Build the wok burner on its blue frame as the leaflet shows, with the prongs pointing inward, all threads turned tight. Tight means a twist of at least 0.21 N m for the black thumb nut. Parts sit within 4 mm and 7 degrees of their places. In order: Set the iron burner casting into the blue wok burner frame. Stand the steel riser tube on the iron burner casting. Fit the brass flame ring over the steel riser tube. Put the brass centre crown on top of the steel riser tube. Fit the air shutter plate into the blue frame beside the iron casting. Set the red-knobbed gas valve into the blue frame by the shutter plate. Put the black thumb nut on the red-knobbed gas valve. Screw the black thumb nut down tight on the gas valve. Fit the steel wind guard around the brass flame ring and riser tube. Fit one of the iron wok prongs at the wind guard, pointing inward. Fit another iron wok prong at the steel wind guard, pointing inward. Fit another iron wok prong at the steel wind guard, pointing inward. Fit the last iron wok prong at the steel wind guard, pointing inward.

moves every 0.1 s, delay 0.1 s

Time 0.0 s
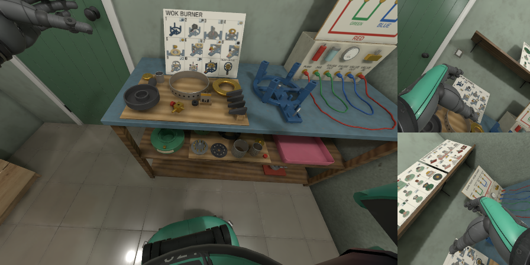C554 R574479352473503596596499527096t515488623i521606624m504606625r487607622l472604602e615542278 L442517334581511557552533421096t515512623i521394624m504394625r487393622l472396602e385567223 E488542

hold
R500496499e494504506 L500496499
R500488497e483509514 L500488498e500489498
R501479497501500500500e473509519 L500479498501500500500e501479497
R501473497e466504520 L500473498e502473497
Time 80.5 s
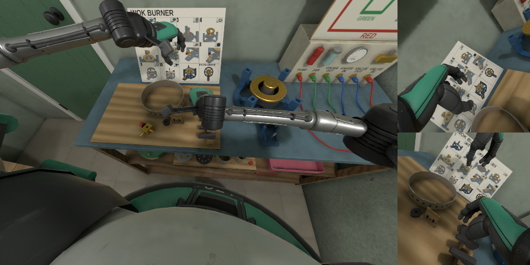C563 R492600327486597518492481598011t515534624i524560626m506560625r490540566l479539560e585557278 L476573366506594534448532421050t515485624i524421625m506421625r490460566l479461559e387533285 E514557

R461504503495510505500 L487499502
R476502502497507503500
R490501500
R498500500
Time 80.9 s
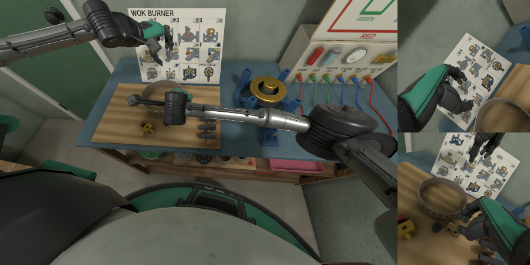C563 R476602328482597513507488599011t515534624i524560626m506560625r490540566l479539560e567562282 L468572367505594534453532418050t515485624i524421625m506421625r490460566l479461559e385532281 E514557

hold
hold
R500507500
R501515500
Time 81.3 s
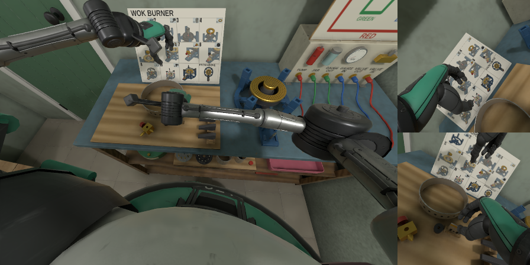C563 R475603328482597513509489599011t515534624i524560626m506560625r490540566l479539560e566562282 L468572367504594534453532418050t515485624i524421625m506421625r490460566l479461559e384532281 E514557

R501520500
R501518500t500502500i500497500m500497500
R500512500t500505500i500494500m500495500
R500506500m500495500
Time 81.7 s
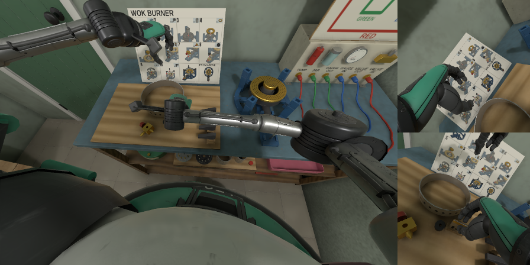C563 R475609328482597513509489599010t515534624i524559626m506559625r490540566l479539560e566565281 L468572367504594534453532418050t515485624i524421625m506421625r490460566l479461559e384532281 E514557

Rt500504500i500494500m500495500
Rt500504500i500495500m500495500
Rt501503499i499497499m500499499l500500499
Rt502511496i498495497m500497497r500500497l500500498
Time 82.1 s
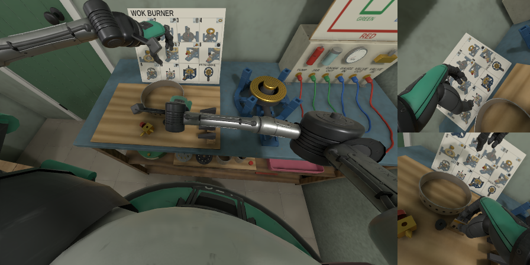C563 R475611328482597513509488599000t515538625i525553626m506554626r490540566l479539560e566566280 L468572367505594534453532418050t515485624i524421625m506421625r490460566l479461559e385532281 E514557

R501498500t502518492i497492495m499493495l501500497
R502484499t503521491i498493496r500500497e504492505
R507467499t503521492i498490495m499492497r500500497l501501497e508486507
R520459497t503519493r500500497e520484504
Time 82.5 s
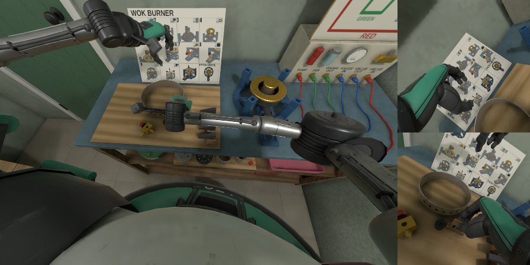C563 R475609328482597513509489599000t515540624i524552626m506553624r490540563l479539557e566564281 L468572367505594534453532418050t515485624i524421625m506421625r490460566l479461559e385532281 E514557

R534462496i497489496m500491496r500500497l500500498e533485498
R546471494m500490495r500500497l500500498e544488491
R552479493e549490485
R555486492499499500500r500501497l500501498e552491479
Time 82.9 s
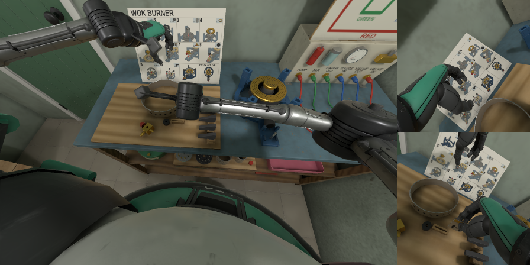C563 R487594326482597513509488599000t515540624i524552626m506553625r490540560l479540554e578559281 L468572367505594534453532418050t515485624i524421625m506421625r490460566l479461559e385532281 E514557

R556490492e552490473
R557493492e551490467
R557495493r499501499l500501498e548488462
R557498492e545488458
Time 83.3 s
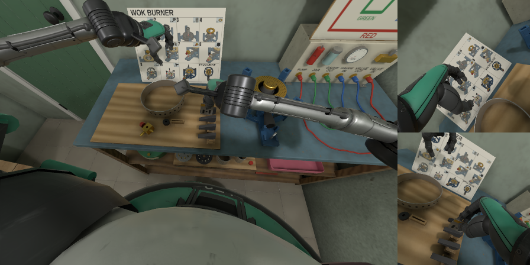C563 R510589323481597513508489599000t515540624i524552626m506553625r490541557l478541552e599555270 L468572367505594534453532418050t515485624i524421625m506421625r490460566l479461559e384532281 E514557

R556499492e541486454
R556502492499500500500m500491496r500502499e537484450
R556502492e532482447
R557505492e526481446
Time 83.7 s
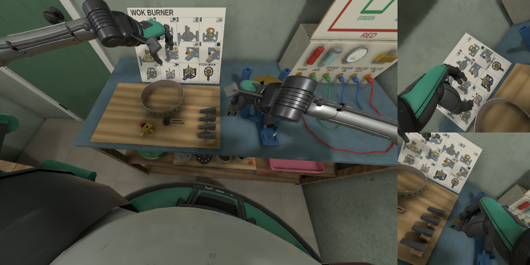C563 R533589320481597512508489599000t515540624i524552626m506553625r490542556l478542551e617549252 L468572367505594534453532418050t515485624i524421625m506421625r490460566l479461559e384532281 E514557

R556506492e520481447
R556507493499501500500e516478449
R554510492
R547513494
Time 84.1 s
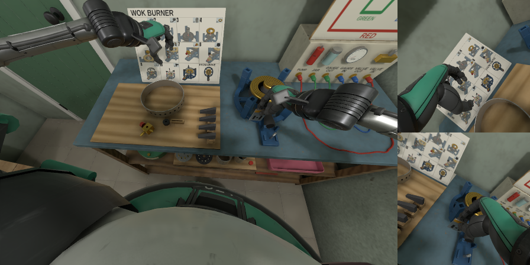C563 R555591317481598511508490599000t515540624i524552626m507553625r490543556l478542550e626541230 L468572367505594534453532418050t515485624i524421625m506421625r490460566l479461559e384532281 E514557

R536515495
R520510497
hold
R500500500
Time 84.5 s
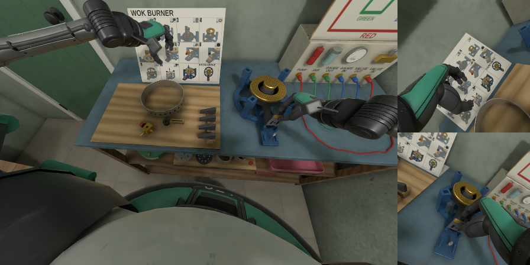C563 R571596315481598511509490599000t515540624i524552626m507553625r490543556l478542550e628536218 L468572367505594534453532418050t515485624i524421625m506421625r490460566l479461559e384532281 E514557

hold
hold
hold
R499501500500501496500
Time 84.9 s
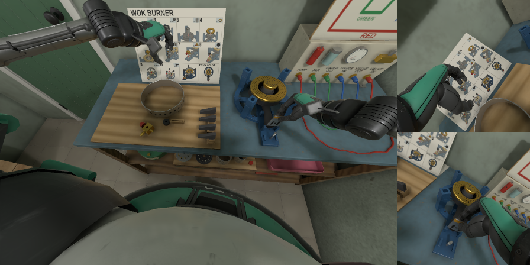C563 R571597315481598511509490599000t515540624i524552626m507553625r490543556l478542550e628536218 L468572367504594534453532418050t515485624i524421625m506421625r490460566l479461559e384532281 E514557

R498503500501503493500
R498503500501503494500
R499503500
hold
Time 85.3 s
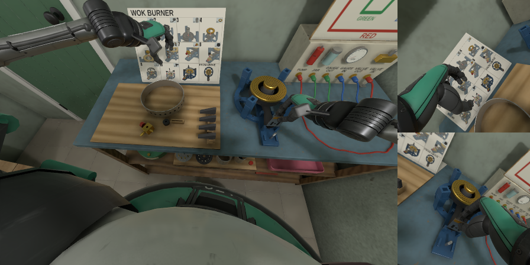C563 R571598315488599513511489599000t515540624i524552626m507553625r490543556l478542550e628538220 L468572367504594534453532418050t515485624i524421625m506421625r490460566l479461559e385532281 E514557

hold
R500499499
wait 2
R500500500
R500501500
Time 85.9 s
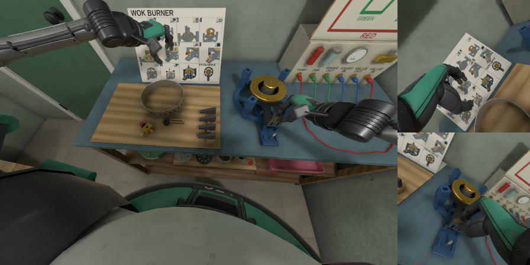C563 R571598315488599512511489599000t515540624i524552626m507553625r490543556l478542550e628538220 L468572367505594534453532418050t515485624i524421625m506421625r490460566l479461559e384532281 E514557

hold
R500502499
R500503499
R500504500
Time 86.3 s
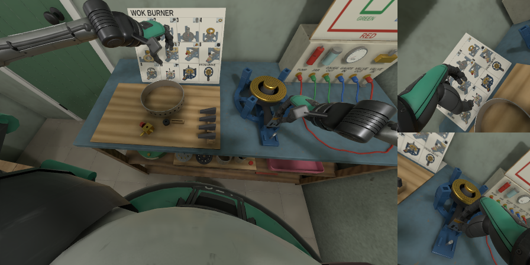C563 R570599315488599512511489599000t515540624i524552626m507553625r490543556l478542550e628538220 L468572367504594534453532418050t515485624i524421625m506421625r490460566l479461559e384532281 E514557

hold
hold
hold
R500497499i497490496m498490495
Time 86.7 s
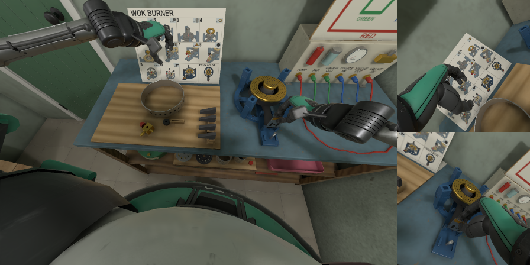C563 R571599315488598513511489599000t515540624i524552626m507553625r490543556l478542550e628538221 L468572367505594534453532418050t515485624i524421625m506421625r490460566l479461559e385532281 E514557

R500493499
R500493500
R500496500
hold
